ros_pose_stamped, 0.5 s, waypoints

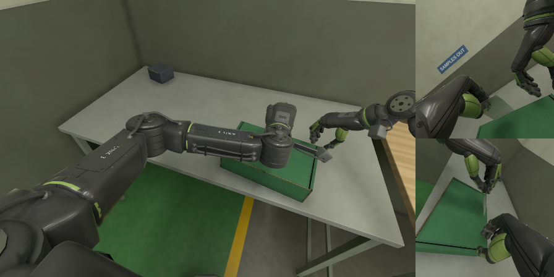R 612 -172 154, 1 2 -100, 46 89 2, 24, tips 15 27 124, 21 67 125, 4 66 125, -13 68 122, -28 69 109. L 601 -37 209, 64 -3 -77, -77 1 -64, 0, tips 15 -40 124, 21 -51 126, 4 -52 124, -13 -45 121, -28 -49 110. Base. Head 21 46. Camera 100 27 597, 65 25 -72, 36 -93 0
right_pose: {position: {x: 0.6124, y: -0.1722, z: 0.1537}, orientation: {x: 0.234, y: 0.972, z: 0.010, w: 0.001}}
right_gripper: {position: 0.0244}
right_thumb: {thumb_x: 0.0149, thumb_y: 0.0273, thumb_z: 0.1243}
right_index: {index_x: 0.0209, index_y: 0.0670, index_z: 0.1253}
right_middle: {middle_x: 0.0044, middle_y: 0.0664, middle_z: 0.1251}
right_ring: {ring_x: -0.0129, ring_y: 0.0676, ring_z: 0.1216}
right_little: {little_x: -0.0278, little_y: 0.0693, little_z: 0.1092}
left_pose: {position: {x: 0.6009, y: -0.0367, z: 0.2090}, orientation: {x: -0.658, y: 0.670, z: -0.249, w: 0.234}}
left_gripper: {position: 0.0000}
left_thumb: {thumb_x: 0.0148, thumb_y: -0.0402, thumb_z: 0.1242}
left_index: {index_x: 0.0214, index_y: -0.0508, index_z: 0.1256}
left_middle: {middle_x: 0.0039, middle_y: -0.0521, middle_z: 0.1242}
left_ring: {ring_x: -0.0125, ring_y: -0.0454, ring_z: 0.1214}
left_little: {little_x: -0.0277, little_y: -0.0492, little_z: 0.1097}
base: {forward: 0.0000, left: 0.0000, turn_left: 0.000}
head: {pan: 0.365, tilt: 0.799}

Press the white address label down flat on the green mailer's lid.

right_pose: {position: {x: 0.6187, y: -0.1552, z: 0.1503}, orientation: {x: 0.234, y: 0.972, z: 0.008, w: 0.001}}
right_gripper: {position: 0.0242}
right_thumb: {thumb_x: 0.0147, thumb_y: 0.0271, thumb_z: 0.1243}
right_index: {index_x: 0.0208, index_y: 0.0672, index_z: 0.1253}
right_middle: {middle_x: 0.0044, middle_y: 0.0657, middle_z: 0.1243}
right_ring: {ring_x: -0.0129, ring_y: 0.0675, ring_z: 0.1216}
right_little: {little_x: -0.0277, little_y: 0.0692, little_z: 0.1092}
left_pose: {position: {x: 0.6017, y: -0.0339, z: 0.1820}, orientation: {x: -0.637, y: 0.691, z: -0.255, w: 0.227}}
left_thumb: {thumb_x: 0.0162, thumb_y: -0.0501, thumb_z: 0.1209}
left_index: {index_x: 0.0199, index_y: -0.0422, index_z: 0.1229}
left_middle: {middle_x: 0.0043, middle_y: -0.0477, middle_z: 0.1219}
left_ring: {ring_x: -0.0125, ring_y: -0.0452, ring_z: 0.1213}
